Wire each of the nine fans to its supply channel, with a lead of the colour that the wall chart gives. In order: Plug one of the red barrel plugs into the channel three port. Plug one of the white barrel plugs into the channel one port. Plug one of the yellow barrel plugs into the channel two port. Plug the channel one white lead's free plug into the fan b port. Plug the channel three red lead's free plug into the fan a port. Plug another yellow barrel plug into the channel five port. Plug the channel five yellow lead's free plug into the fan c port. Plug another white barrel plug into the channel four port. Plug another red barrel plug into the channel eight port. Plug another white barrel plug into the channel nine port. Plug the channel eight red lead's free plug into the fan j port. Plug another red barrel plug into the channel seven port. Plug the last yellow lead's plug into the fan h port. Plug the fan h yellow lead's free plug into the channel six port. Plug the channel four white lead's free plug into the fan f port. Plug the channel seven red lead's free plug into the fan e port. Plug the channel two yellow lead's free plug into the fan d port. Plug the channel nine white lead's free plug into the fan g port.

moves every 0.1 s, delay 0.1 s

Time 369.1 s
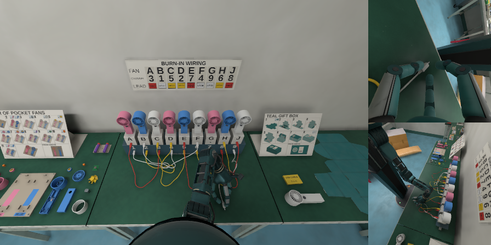C545 R549695308510567426419463455029t500477652i520512652m481511652e511641280 E500546

R500510498
R500507499
R499505499501501500500
R499504499t500501501i498499500m502499500
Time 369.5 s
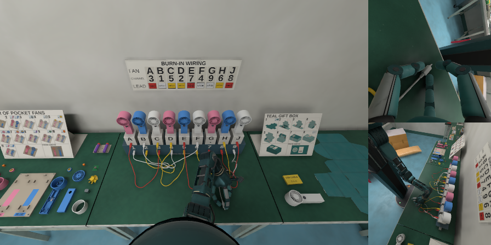C545 R550698307511567426419463455027t500479651i520512652m481511652e511642279 E500546

Rt500503501i496498500m504498500
hold
Rt500503501i496498500m503498500
Rt500498501i499500500m500500501
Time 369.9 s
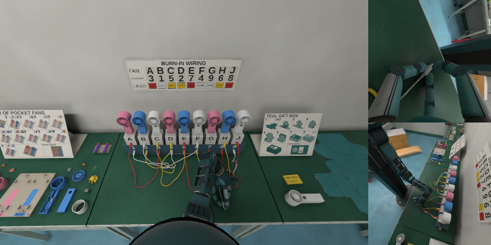C545 R550698307511567427418464455019t500484651i517510652m485509652e511642279 E500546

Rt500510495i485491492m514492492
Rt500519490i474485483m525485483
Rt500522487i473485480m528484479
R499500500t500516492i490494494m521488486
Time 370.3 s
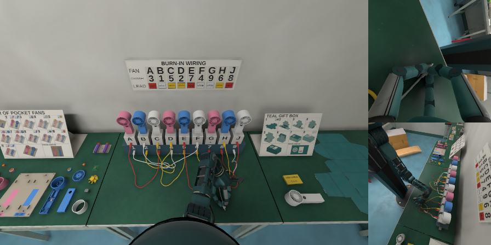C545 R549699307510567427419463455003t500487650i502501645m489507651e511642279 E500546

R499495500t500520488i487493491m526485481
R500489500t500523485i485491488m529483476
R500481500t500523486m528483477
R500478500t500518490i492495494m523486483
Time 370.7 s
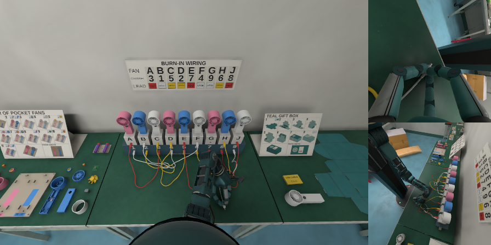C545 R549695307510567427419463455001t500487650i501500644m489506651e511642278 E500546

R500485500m523486483
R500494500m523486483
Rt500518489m523485483
Rm523485483
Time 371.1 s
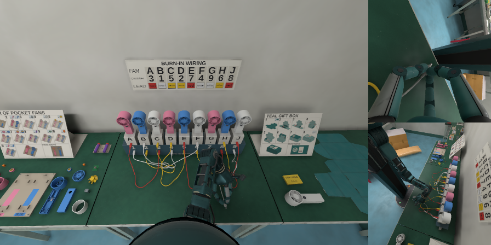C545 R549690307510568427419463455001t500487651i501501644m489507651e511642277 E500546

R500500501m523485483
R498498505502505502500m523485483
R496495511505512504500m523485483
R492493518507519507500m523485483
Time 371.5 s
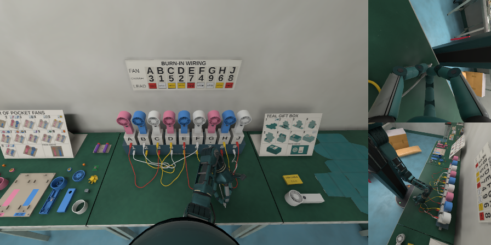C545 R548690308505569428417463458001t500487651i501501644m489507651e511642279 E500546

R488493524509523509500m522485483
R485493528511525510500m522484483
R484493528511527510500m522484483
R484493527510527510500t499521487i489493491m525482479
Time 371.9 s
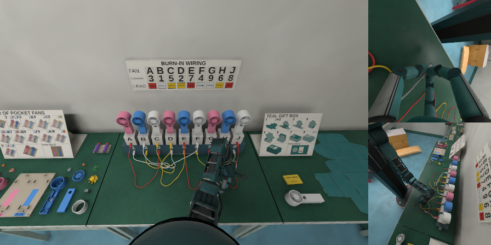C545 R542687319473577442412456482001t500487651i501501644m489507651e517636287 E500546

R485494526509527511500t499524484i486492488m528481475
R487495524508527511500t499523485i487492489m527481476
R488496522508528511500i486492489m528480476
R490497520507528510500t499526483i483490486m531479472
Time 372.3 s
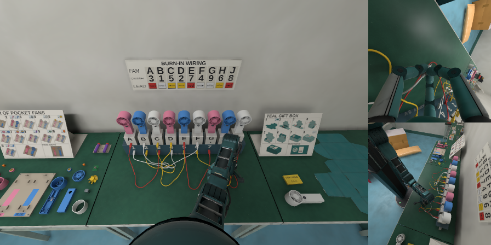C545 R535685330443576469419443510001t500487650i501500644m489506651e524632291 E500546

R493498519506528510500t499523485i486492489m528480476
R494498517505528510500i487492490m527481477
R496498516505529510500t499518489i493495495m521483483
R498497515504529510500t499518489m521483483
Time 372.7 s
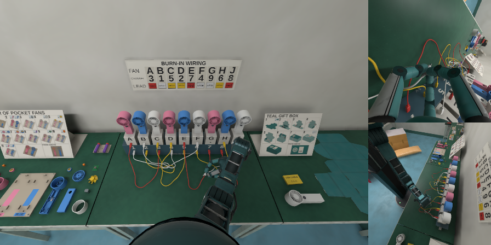C545 R531684339426567503438430535001t500487650i501500644m489506651e528632288 E500546

R499496514503529511500t499518489m521483483
R500496512502529511500t499518489m521483483
R501495512501529510500t499520488i491494493m523482481
R503494511499528510500t499518489i493495495m521482483
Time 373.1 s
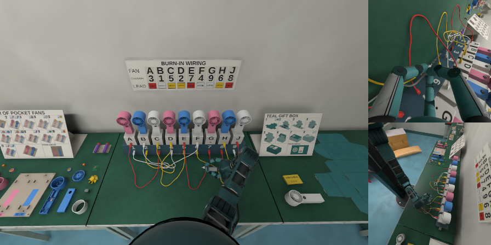C545 R531682346426555538469421553001t500487650i501500644m489507651e529636281 E500546

R504494511498528511500t499519489m521482483
R505493511497528511500t499519489m521482483
R505492510495528511500t499519489i493495495m521482483
R506492510494528511500t499519489i493495495m521482482
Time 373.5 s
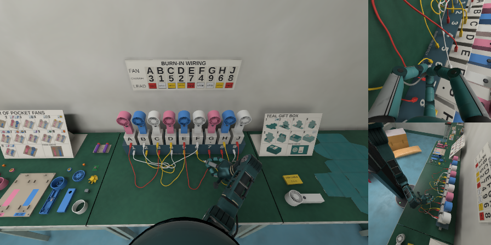C545 R533678352440547565505421561001t500487651i501500644m489507651e527640275 E500546

R506492510494528511500t499519488i493496495m521482482
R506491510494528512500t499519488m521482482
R505490510494527512500t499519488i494496495m521482482
R504490511493526513500t499519488i494496495m521481482
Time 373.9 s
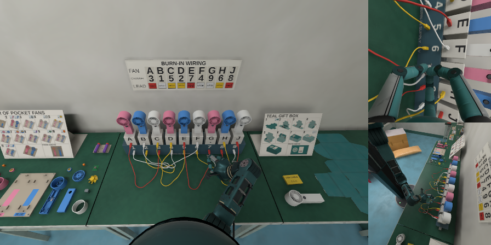C545 R536675357463545581543431558001t500487650i501500644m489507651e523643270 E500546

R504490511493526513500t499519488m521481482
R503489511493526513500t499519488i494496496m521481482
R502489510494525513500t499519488i494496496m521481482
R501491508495521511500t499519488i494496496m521481482
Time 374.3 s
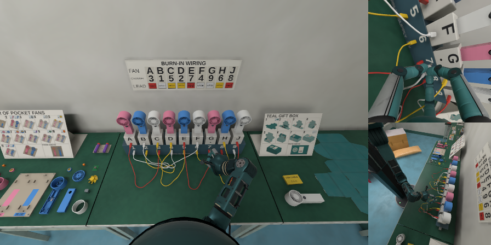C545 R538670362487550586574448542001t500487650i501501644m489507651e520644268 E500546

R500493506496515509500t499519488i494496496m521481482
R500496504498508505500t499519488i494496496m521481482
Rt499519488i495496496m521481481
Rt499519488m521481481
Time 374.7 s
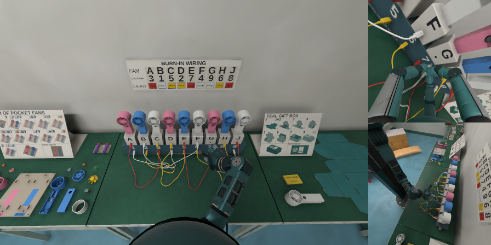C545 R539668364497553585586458529001t500487650i501501644m489507651e518645268 E500546

Rt499520488i495496497m521481482
Rt499520488i495496497m521481482
Rt499520488i495496497m521481482
Rt499520488i495496497m521480482
R500501507t499520488i495496497m521480482
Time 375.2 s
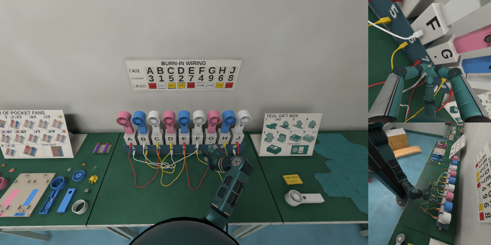C545 R539668364497553585586458529001t500487650i501501644m489506651e518645267 E500546

R500502515499500499500t499520488i495496497m521480482
R500501517t499520488i495497497m521480481
R499500514499500500500t499520487i496497497m521480481
R500500511t499520487i496497497m521480481
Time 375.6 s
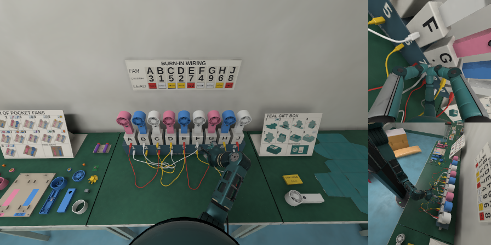C545 R538668369498554584586457529001t500487650i501501644m489506651e519643271 E500546

R500500508t499520487i496497497m521480481
R500501505t499520487m521480481
R500502503t499520488i496497498m521480481
R500501504t499520488i496497498m521480481
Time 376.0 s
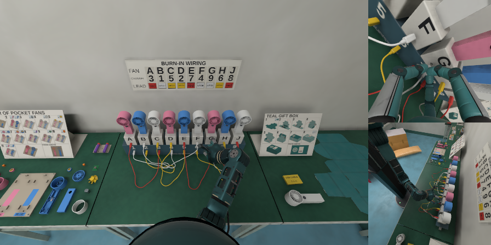C545 R539669372498554584586458530001t500488650i501501644m489507651e520642274 E500546

R499500507t499520488i496497498m522480481
R499500509t499523485i493495495m525478477
R500500510t499525483i490493493m528477474
R500500511t499528480i487492490m531475469
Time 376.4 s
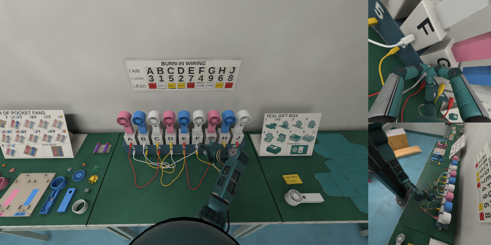C545 R538669375498554584586458530001t500488650i501501644m489506651e521641276 E500546

R500501512t499528480m531475469
R500501512t498527481i488492491m530475470
Rt498526482i488492491m530475470
R500501504t500525484i482489484m532482473
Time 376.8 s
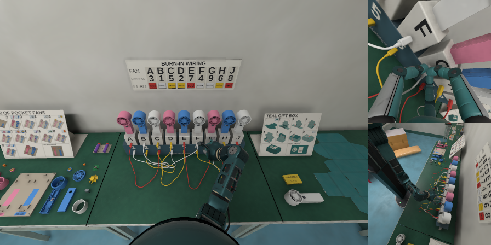C545 R538668376498554584586458530001t500488650i501500644m489506650e521641278 E500546

R500501500
R500501498
R500501496
R500501496
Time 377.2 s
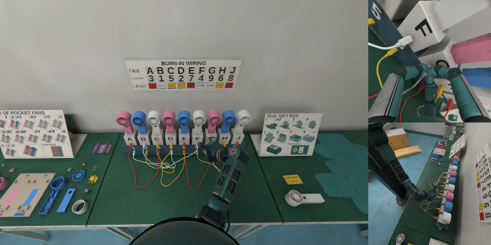C545 R538668374498554584586458529001t500488650i501500644m489506651e521641275 E500546

hold
hold
R500501498t500515492i489494492m520489487
R500501499t500501499i499499499m502499499
Rt500499500i501500500m499500500
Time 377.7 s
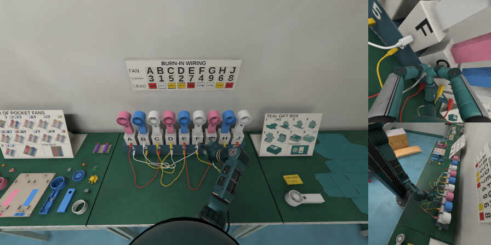C545 R538669374498553584586457529001t500487651i501500644m488507651e521641275 E500546

Rt500499500i502501500m499500500
Rt500499499m499501499
R500500500t500498499i503502500m498501499
Rt500494500i509505504m495503500
Rt500493501i512507506m495503501
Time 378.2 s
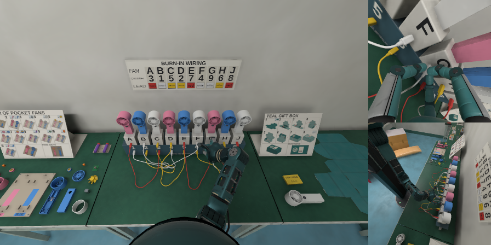C545 R538669374498554584586458530008t500483650i503502644m486508651e521641275 E500546

Rt500495502i512507507
Ri509505504m498501501
R500499500i506503503
Ri506503502
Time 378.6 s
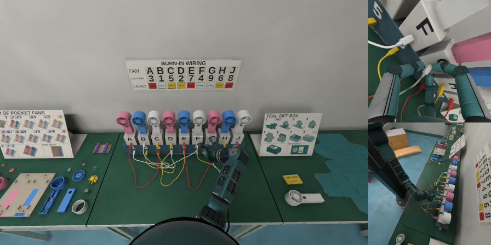C545 R538669374498554584586458530024t500477652i515508650m481511652e521641275 E500546

R500499501i506504502
Ri507504502m499500500
Ri508504503
Ri508505503
R500498500i509505504
R500497497i510505504
R500493492
